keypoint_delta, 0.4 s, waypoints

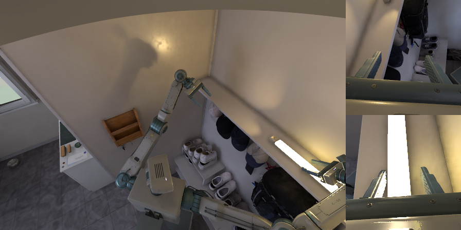R 636 781 342, -27 69 67, 88 -11 47, 62. L 156 651 722, 68 62 -40, -72 44 -54, 80. Camera 2445, -4 73 68, 100 6 0

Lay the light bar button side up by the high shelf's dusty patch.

R447444540502501499501500499 L500500501
